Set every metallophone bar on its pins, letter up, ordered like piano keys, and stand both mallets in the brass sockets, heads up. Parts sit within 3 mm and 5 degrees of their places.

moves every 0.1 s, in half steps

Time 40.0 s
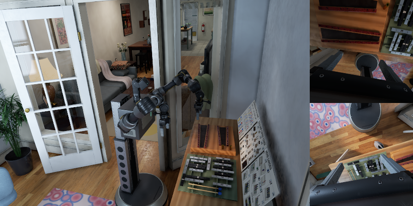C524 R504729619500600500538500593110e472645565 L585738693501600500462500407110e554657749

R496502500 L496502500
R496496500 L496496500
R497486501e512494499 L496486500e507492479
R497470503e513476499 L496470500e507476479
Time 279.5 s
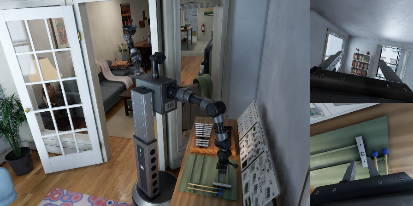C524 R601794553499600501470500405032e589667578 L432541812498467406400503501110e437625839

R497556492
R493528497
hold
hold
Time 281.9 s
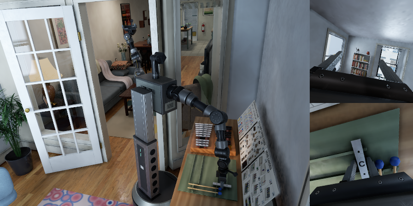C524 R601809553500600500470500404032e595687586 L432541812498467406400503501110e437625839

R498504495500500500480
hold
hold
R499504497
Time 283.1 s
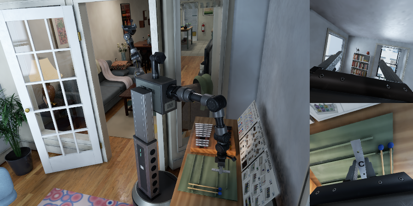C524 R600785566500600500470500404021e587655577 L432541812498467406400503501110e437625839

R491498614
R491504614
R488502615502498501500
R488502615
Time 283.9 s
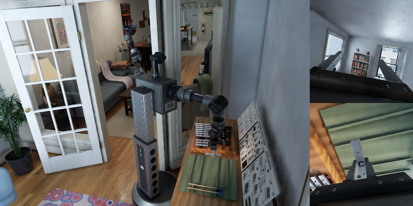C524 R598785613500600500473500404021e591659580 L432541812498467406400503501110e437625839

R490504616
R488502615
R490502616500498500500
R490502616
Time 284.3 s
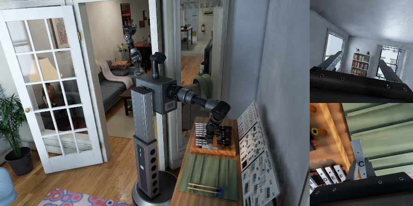C524 R597785636500600500473500404021e598671585 L432541812498467406400503501110e437625839

R491504619500498500500
R489504618500498500500e563596598
R490502616e564586616
R491502614e563572629
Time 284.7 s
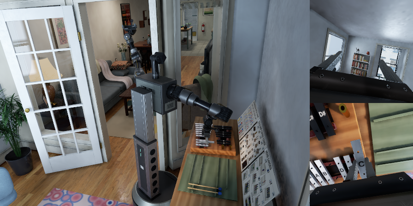C524 R595785659500600500474500403021e608688601 L433541812498467406400503501110e437625839

R490502616500498500500e560556641
R488502615e557536651
R489508613e553516655
R490522601e541504648
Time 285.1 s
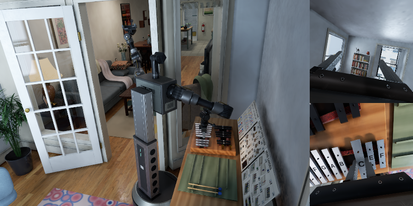C524 R594786682500600500475500403021e619696627 L432541812498467406400503501110e437625839

R494536576e522508613
R496544544500498500500e504522565
R495538515
R496522500
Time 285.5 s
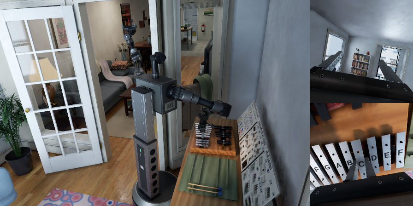C524 R594793691500600500476500403021e621699641 L432541813498467406400503501110e437625839

hold
hold
hold
hold
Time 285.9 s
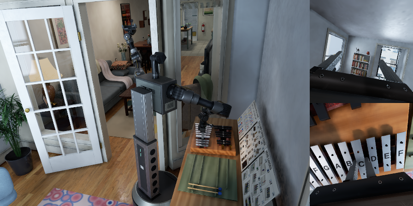C524 R594793690500600500476500403021e621700640 L432541812498467406400503501110e437625839

hold
R496500498
R496498500
R496498500
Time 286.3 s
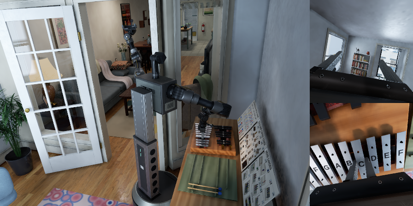C524 R593793691500600500476500403021e621700641 L432541812498467406400503501110e437625839

hold
hold
hold
hold
R499506497
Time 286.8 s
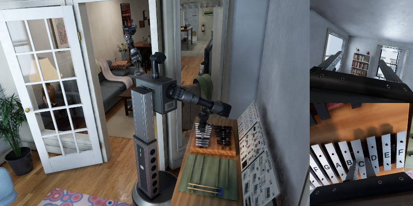C524 R593793691500600500476500403021e621700641 L432541813498467406400503501110e437625839

R499510497
R499512497
R498512499
R498514499
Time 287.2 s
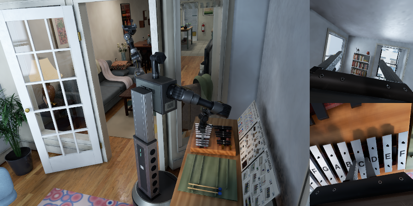C524 R594795691500600500476500403021e621701641 L432541812498467406400503501110e437625839

R496514498
R497514497
R499512497
R498510499
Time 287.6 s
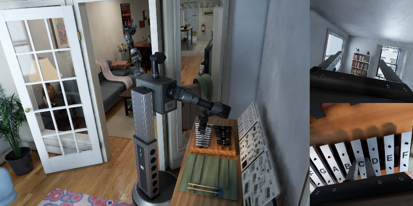C524 R593798690500600500476500403021e620702640 L432541812498467406400503501110e437625839

hold
hold
hold
R498502499498500499510
R498502499498500499507
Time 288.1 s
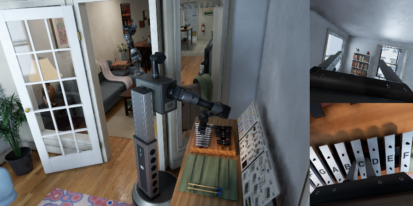C524 R593798690500600500476500403021e620703641 L432541812498467406400503501110e437625839

hold
hold
R496494498
R496466498
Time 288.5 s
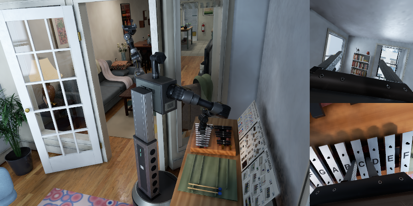C524 R593798691500600499476499403028e620703641 L432541813498467406400503501110e437625839

R498438490
R496432461
R491448426
R487472398500502500500
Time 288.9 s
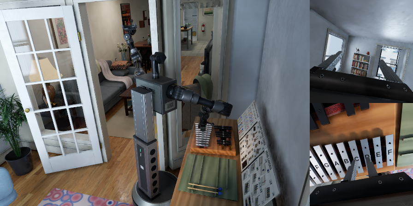C524 R593786684500600500476500403028e621695634 L432541813498467406400503501110e437625839

R487494382
R486504375500502500500
R486506375
R486504375500502500500
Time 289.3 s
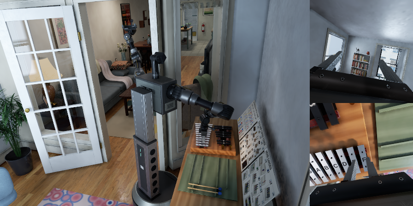C524 R590785661500600500475500403028e613689609 L433541812498467406400503501110e437625839

R485504377
R485504377
R485504377
R486506375502502501500
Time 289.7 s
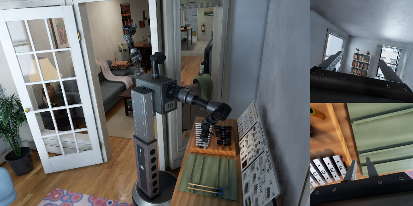C524 R588785636500600499474499403028e600675588 L432541812498467406400503501110e437625839

R487506378
R486506380
R487504378501500498500e456448465
R486504380e461458474
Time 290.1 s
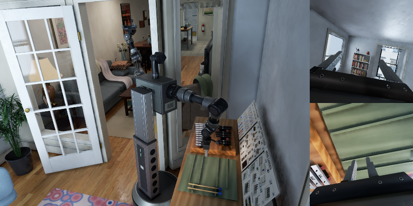C524 R585786612500600499473499404028e589662578 L432541812498467406400503501110e437625839

R485506377501502498500e466464478
R482506378
R486506380
R485506377500502500500
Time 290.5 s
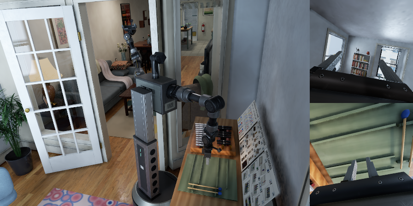C524 R583787588500600500472500404028e583655574 L432541812498467406400503501110e437625839

R485506377
R485506377500502500500e514502508
R486508380e531518518
R484514379500502500500e539542522
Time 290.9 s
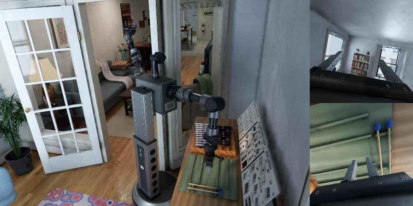C524 R580787564500600500471500404028e585657576 L432541812498467406400503501110e437625839

R484524388e538568523
R489544421
R491556452
R496544479
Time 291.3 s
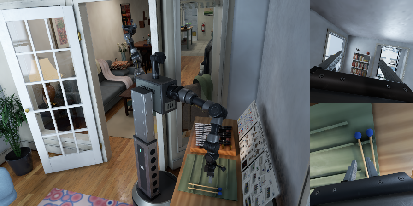C524 R579794548499600501471501404028e592675580 L433541812498467406400503501110e437625839

hold
hold
hold
hold
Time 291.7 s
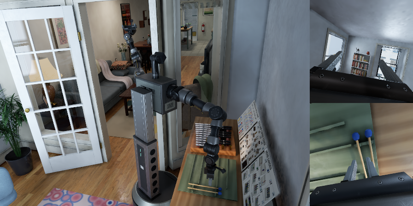C524 R578795547500600500470500404028e592678581 L432541812498467406400503501110e437625839

hold
hold
R499508493
R497508492
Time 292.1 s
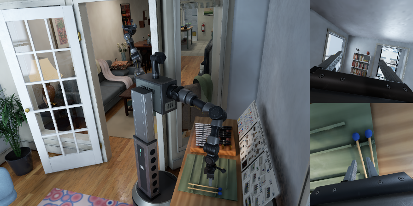C524 R579796547500600500470500405028e592678581 L433541812498467406400503501110e437625839

R497506492
hold
hold
R500512496502500505500
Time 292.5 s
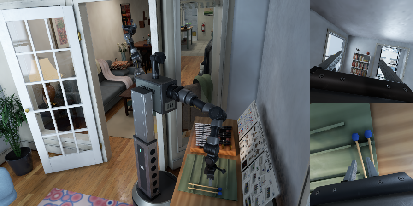C524 R579796547500600500470500404028e592679581 L432541812498467406400503501110e437625839

R502522495503500512500
R506530496506498520500e500500500
R509532495507498523500
R508528493505500522500
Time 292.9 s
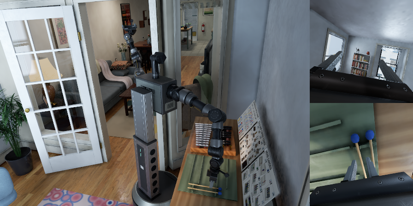C524 R580801547486599505471500404028e591682581 L433541812498467406400503501110e437625839

R506524496503500517500
R500524496
R496528498501500503500
R495528498
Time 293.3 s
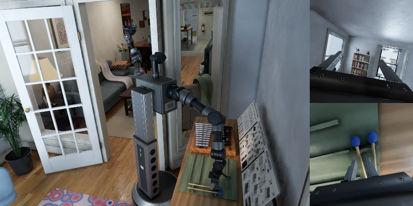C524 R581805547480598506471500404028e590687582 L432541812498467406400503501110e437625839

R495526498
R495520496
R497518497
hold
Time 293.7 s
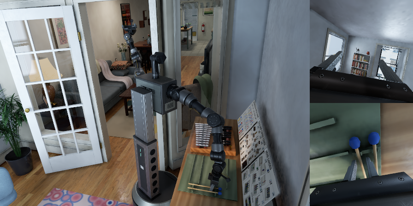C524 R580808547480598506471500404028e589691582 L432541812498467406400503501110e437625839

hold
hold
R498504495500500500472
hold
hold
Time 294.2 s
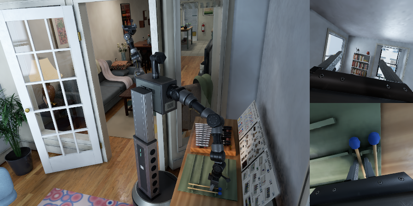C524 R580809547480598506471500404011e589692582 L432541812498467406400503501110e437625839

hold
hold
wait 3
R499490497
R499464497
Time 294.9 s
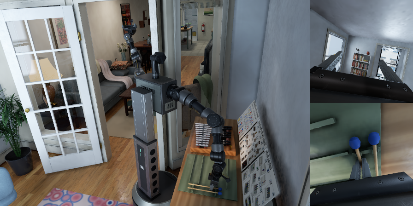C524 R580808547480598506471500404007e589691582 L432541812498467406400503501110e437625839

R504446502500496496500
R510444513499490488500
R518452523500482480500
R524458530499478473500
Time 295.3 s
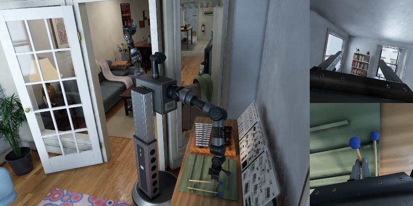C524 R582797550487599504477501403007e592676581 L432541812498467406400503501110e437625839

R528464535498476471500
R532464536499474469500
R533462539499472469500
R532462541499474467500
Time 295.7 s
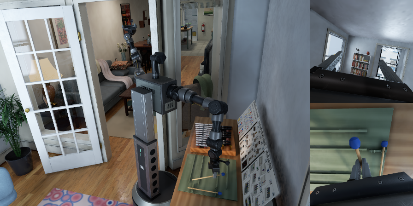C524 R589789557507600502495502400007e591664579 L432541812498467406400503501110e437625839

R530464540499474467500
R530464540499474467500
R534464546501474468500
R539462555505474469500
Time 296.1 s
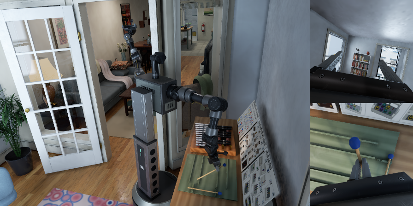C524 R596781566528596504513500401007e590658579 L432541812498467406400503501110e437625839

R544460563508472468500
R544460568509472469500
R545464571509474469500
R544468572511474470500
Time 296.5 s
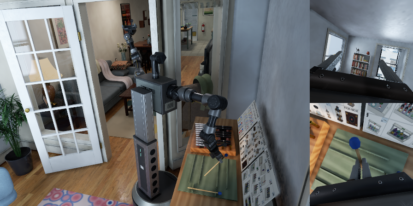C524 R606773579545588515532500405007e589655579 L432541812498467406400503501110e437625839

R545470575512472468500
R546472578516472470500
R547474580517474472500
R548474583517474472500
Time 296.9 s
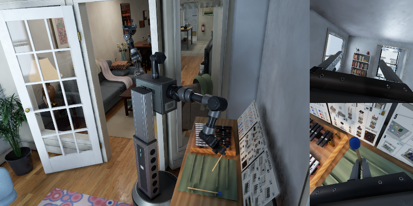C524 R616767595557575532549500413007e590657579 L432541812498467406400503501110e437625839

R549474586519472473500
R548476587519472473500
R550478590520474474500
R550480590521474477500
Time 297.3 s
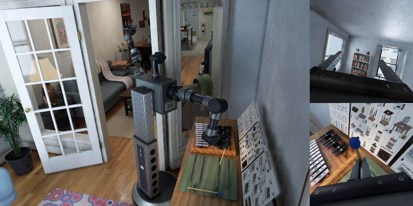C524 R626762612562560552564500423007e591662579 L432541812498467406400503501110e437625839

R550478590523472478500
R551472591523472478500
R549464592522474479500
R550452595524474480500
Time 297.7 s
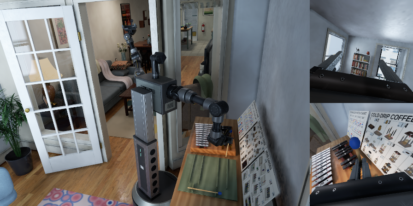C524 R637756631558541571577500437007e593667581 L433541812498467406400503501110e437625839

R544448588525474483500
R535454573524474485500
R526472553519480487500
R520494538
